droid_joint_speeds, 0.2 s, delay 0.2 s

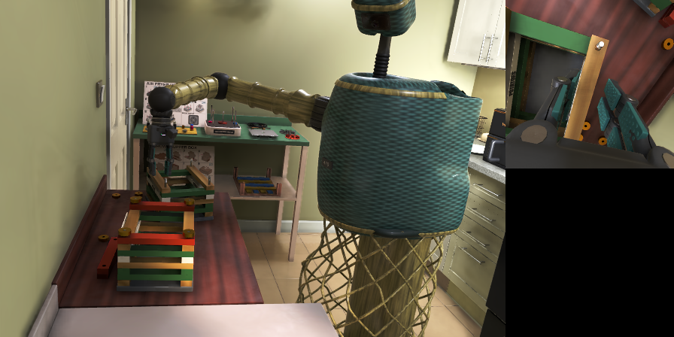R joints 99 61 83 114 99 79 -39, 681 -261 167, 3 18 -98, 100 1 4, 39. Torso joints 678. Base. Camera 990 1165 626, -40 -87 -29, -92 39 9

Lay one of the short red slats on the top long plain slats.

[0.04, -0.42, -0.01, -0.30, 0.09, -0.02, 0.31, 0.65, 0.000, 0.000, 0.000, 0.00]
